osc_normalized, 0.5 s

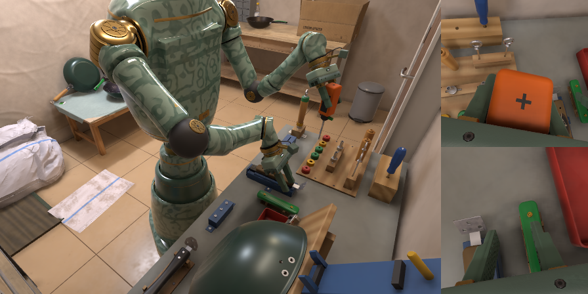R 503 -12 98, 54 0 -84, 2 -100 1, 39. L 528 235 301, 60 -23 -77, -35 -94 1, 42. Base. Camera 667 -634 700, -46 66 -60, 82 57 0

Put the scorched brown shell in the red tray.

[-0.535, 0.342, 0.073, -0.007, -0.208, 0.015, 0.00, 0.000, 0.000, 0.000, 0.000, 0.000, 0.000, 0.42, 0.000, 0.000, 0.000]
